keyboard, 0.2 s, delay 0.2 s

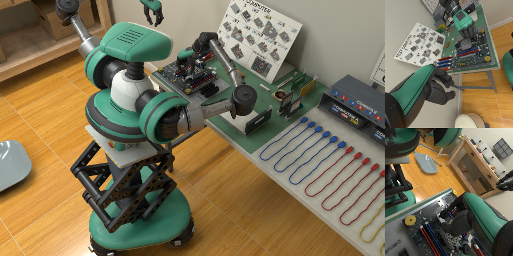R -37 1032 1302, 1 100 1, -92 1 39, 19, tips 15 23 124, 15 71 125, 7 43 74, -10 40 66, -21 39 59. L -198 939 1565, 1 100 1, -94 0 34, 13, tips 15 -33 125, 24 -61 126, 7 -61 126, -10 -41 66, -21 -39 59. Base. Camera 1964, -1 74 67, 100 1 0

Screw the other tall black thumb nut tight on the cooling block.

R> a3 f4 q23 index 0 1 0
